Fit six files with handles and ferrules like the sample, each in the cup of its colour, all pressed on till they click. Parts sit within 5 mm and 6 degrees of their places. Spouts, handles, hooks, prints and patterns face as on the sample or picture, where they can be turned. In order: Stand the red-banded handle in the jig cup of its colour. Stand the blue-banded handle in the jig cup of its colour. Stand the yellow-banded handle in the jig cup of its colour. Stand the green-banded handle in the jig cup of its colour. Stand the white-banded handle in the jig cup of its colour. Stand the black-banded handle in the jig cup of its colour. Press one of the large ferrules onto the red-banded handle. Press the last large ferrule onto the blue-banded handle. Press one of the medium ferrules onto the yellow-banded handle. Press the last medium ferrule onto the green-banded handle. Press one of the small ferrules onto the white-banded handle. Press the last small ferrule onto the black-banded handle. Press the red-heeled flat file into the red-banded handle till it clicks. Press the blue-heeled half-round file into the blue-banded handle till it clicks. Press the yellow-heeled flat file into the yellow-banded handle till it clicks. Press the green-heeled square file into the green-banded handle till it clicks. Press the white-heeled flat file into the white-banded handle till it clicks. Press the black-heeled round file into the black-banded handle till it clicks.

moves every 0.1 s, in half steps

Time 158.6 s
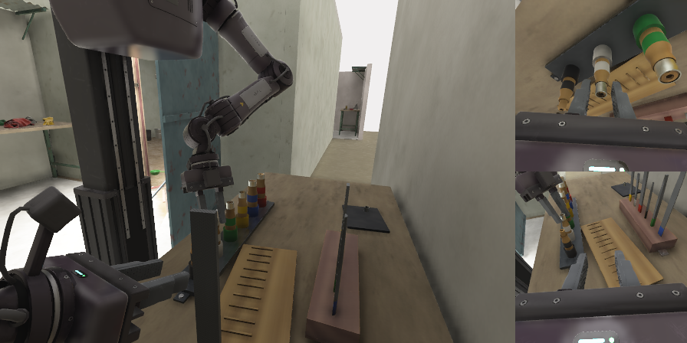C517 R472557320546537581587500450038e409454283 L475573383520592466586500550029e512487469

hold
L501498502
L501488502
L501474502
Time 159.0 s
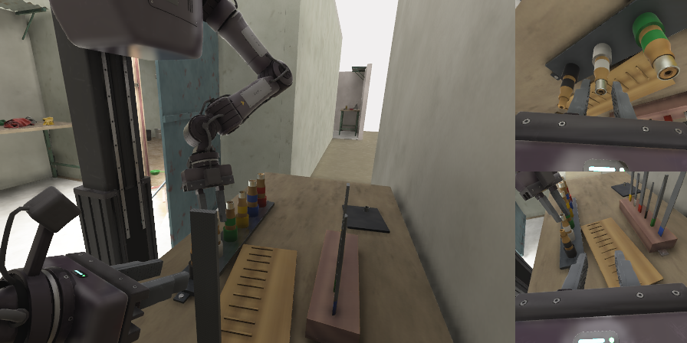C517 R472557320546537581587500450038e409454283 L475572383520592467586500550030e511487470

L506462507
L514456513498498501500
L534466524500496500500
L553482533499496498497
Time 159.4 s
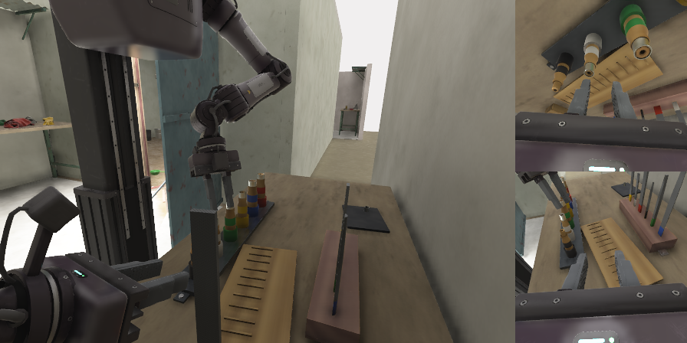C517 R472557320546537581587500450038e409454283 L481564387520592467585500552030e512485477

L571500544500494500500
L583512551500492500500
L590516556500492500500
L590516556500492500500
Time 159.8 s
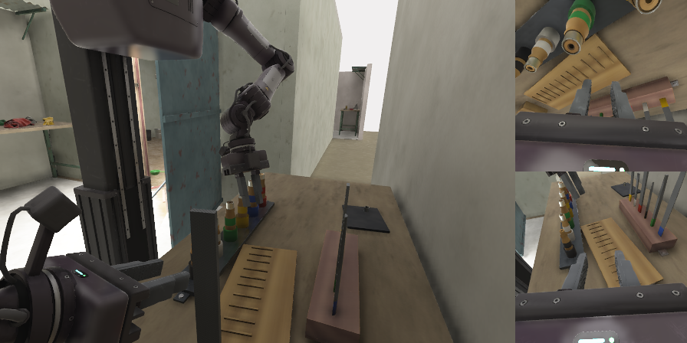C517 R472557320546537581587500450038e409454283 L500566397522592468582500557027e514476489

L588516554500492500500
L588518554500492500500
L590516554500492500500
L590516556499494498500
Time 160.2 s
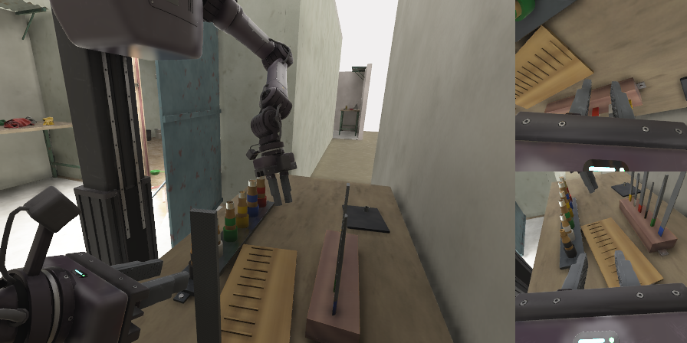C517 R472557320546537581587500450038e409454283 L520570409524592469579500562027e514468498

L590516556499494498500
L589516556500492500500
L589516556500492500500
L590516554500492500500
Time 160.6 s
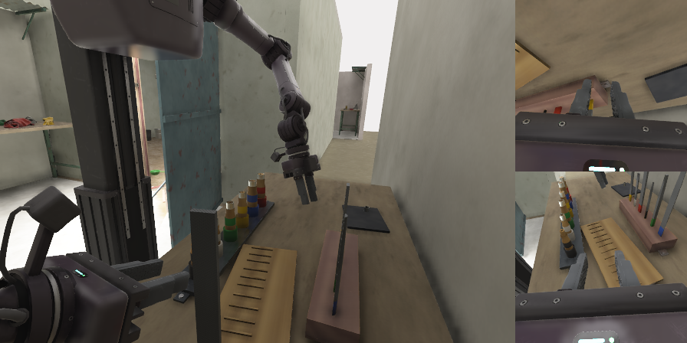C517 R472557320546537581587500450038e409454283 L540574421525592471575500566027e513464502

L590516554500492500500
L588516554500492500500
L589516556499492498500
L588516554499492498500
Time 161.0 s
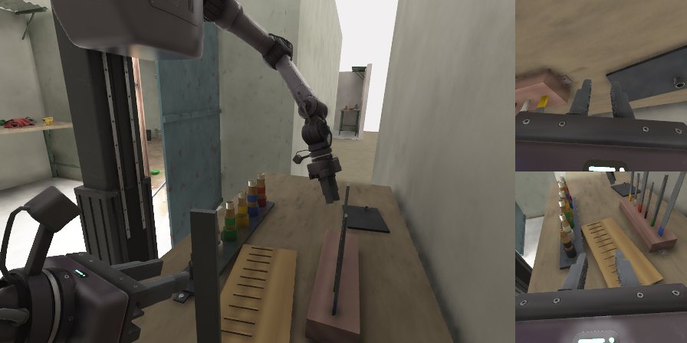C517 R472557320546537581587500450038e409454283 L560578433527592472571500570027e514463502

L588516554500492500500
L588516554500492500500
L590516554499492498500
L587516552499492498500
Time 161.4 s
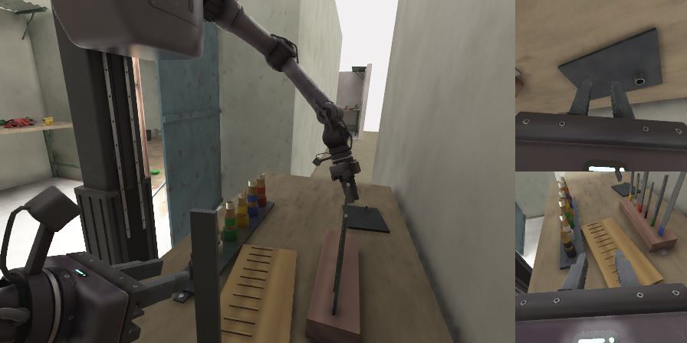C517 R472557320546537581587500450038e409454283 L580582444529592474567500574027e516465498

L576512547500494500500
L563510540502494499500
L545506529
L526504518
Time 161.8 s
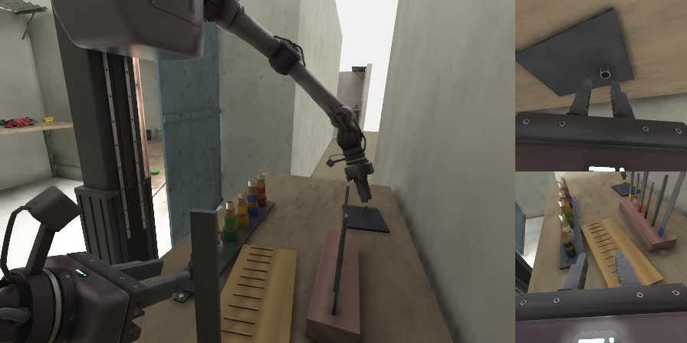C517 R472557320546537581587500450038e409454283 L593584452530592475564500577027e519468489

L509500510
L501498504500498500500
L499498502
hold
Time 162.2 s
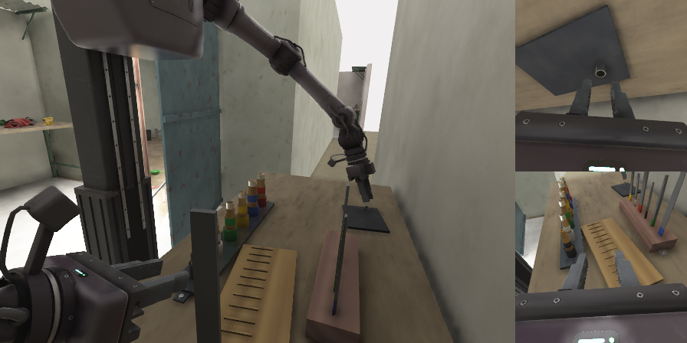C517 R472557320546537581587500450038e408454283 L594584452530592475564500577027e520468488

L496502501
L496510501
L498520499
L498526499
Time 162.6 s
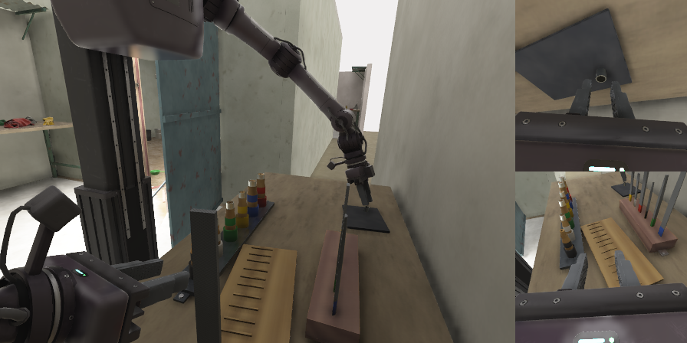C517 R472557320546537581587500450038e409454283 L594587452530592475564500577027e520470485

L498528501
L496524501
L496516501
L498508501499500498500
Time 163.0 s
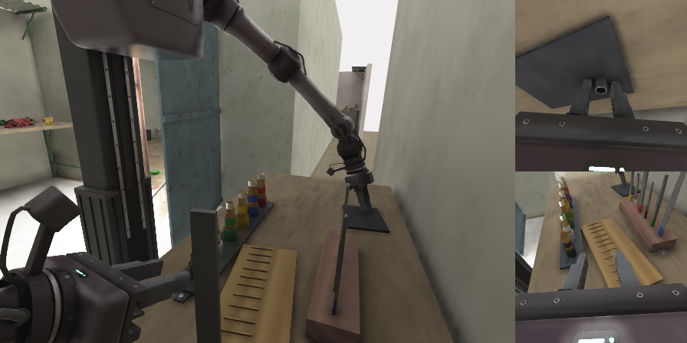C517 R472557320546537581587500450038e409454283 L594592452530592475564500577027e519475480

L497506503
hold
hold
L498498501500500500473
hold
